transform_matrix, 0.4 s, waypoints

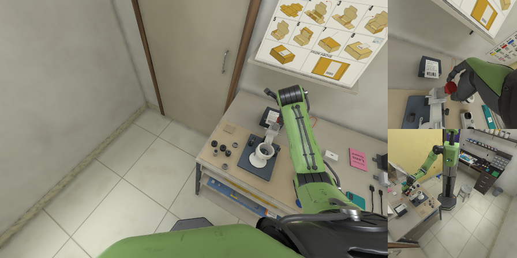R 524 -453 248, -1 -1 -100, 43 -90 0, 10, tips 1 29 124, 28 64 125, 7 44 70, -10 41 62. Base. Camera 122 -8 801, 57 -6 -82, -11 -99 0
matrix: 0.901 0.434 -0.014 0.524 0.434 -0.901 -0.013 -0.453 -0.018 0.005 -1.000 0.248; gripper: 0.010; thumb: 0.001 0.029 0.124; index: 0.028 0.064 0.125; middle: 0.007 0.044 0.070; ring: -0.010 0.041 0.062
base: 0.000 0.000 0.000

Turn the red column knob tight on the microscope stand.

matrix: 0.901 0.433 -0.016 0.524 0.433 -0.901 -0.014 -0.453 -0.020 0.005 -1.000 0.248; gripper: 0.021; thumb: 0.010 0.021 0.124; index: 0.021 0.073 0.125; ring: -0.010 0.041 0.063
